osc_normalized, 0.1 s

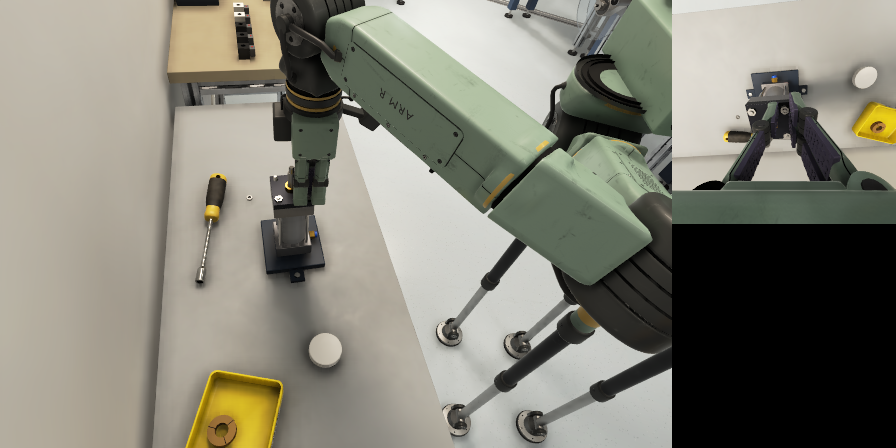R 624 118 165, 1 0 -100, -22 97 0, 13. Base. Camera 575 513 584, 1 -63 -78, -99 -11 8

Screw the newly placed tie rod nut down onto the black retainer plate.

[0.000, -0.002, -0.001, -0.003, 0.005, 0.353, 0.74, 0.000, 0.000, 0.000]
